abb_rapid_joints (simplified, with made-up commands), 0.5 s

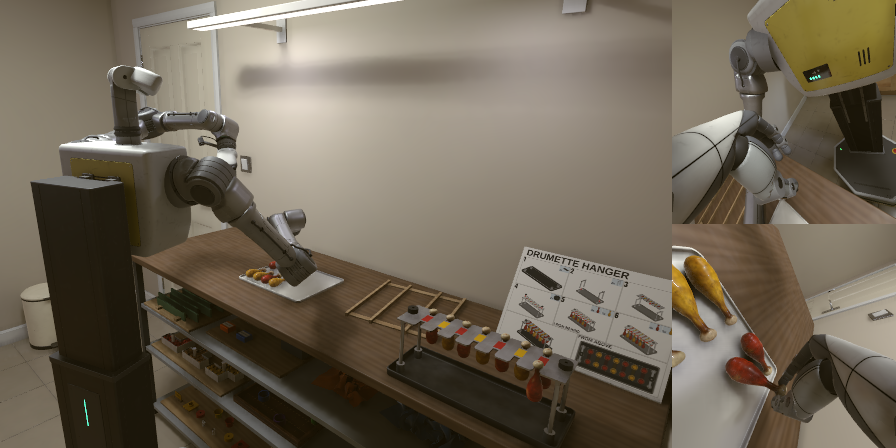R joints 31 27 -34 95 36 -57 -38, 718 -141 70, 47 -16 -87, 32 95 0, 6, tips 16 34 134, 17 65 135, 7 47 69, -11 46 60. L joints 98 40 -65 121 132 -64 -44, 373 -67 389, 0 0 -100, 79 61 0, 35, tips 14 -25 134, 25 -77 136, 7 -76 135, -11 -44 71. Torso joints 873. Base. Camera -832 -964 691, 89 36 -27, 38 -92 2
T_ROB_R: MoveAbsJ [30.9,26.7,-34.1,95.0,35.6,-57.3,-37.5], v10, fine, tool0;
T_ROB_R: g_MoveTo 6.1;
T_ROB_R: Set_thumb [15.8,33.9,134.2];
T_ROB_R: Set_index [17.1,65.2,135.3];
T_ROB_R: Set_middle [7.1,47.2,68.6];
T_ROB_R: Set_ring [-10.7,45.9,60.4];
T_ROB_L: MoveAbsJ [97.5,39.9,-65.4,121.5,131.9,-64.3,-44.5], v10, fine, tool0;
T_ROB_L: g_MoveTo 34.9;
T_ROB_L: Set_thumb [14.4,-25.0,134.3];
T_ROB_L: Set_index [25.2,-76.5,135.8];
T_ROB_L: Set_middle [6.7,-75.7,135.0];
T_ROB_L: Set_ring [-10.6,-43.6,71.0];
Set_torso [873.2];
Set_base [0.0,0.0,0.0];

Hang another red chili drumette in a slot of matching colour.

T_ROB_R: MoveAbsJ [22.6,26.6,-33.6,107.2,12.4,-54.1,-34.5], v150, fine, tool0;
T_ROB_R: g_MoveTo 0.0;
T_ROB_R: Set_thumb [16.7,42.1,132.0];
T_ROB_R: Set_index [18.1,58.0,133.1];
T_ROB_R: Set_middle [7.1,48.2,68.0];
T_ROB_R: Set_ring [-10.7,46.7,60.6];
T_ROB_L: MoveAbsJ [97.5,39.8,-65.5,121.4,131.8,-64.3,-44.5], v10, fine, tool0;
T_ROB_L: Set_thumb [13.9,-25.2,134.2];
T_ROB_L: Set_ring [-10.6,-43.4,70.3];
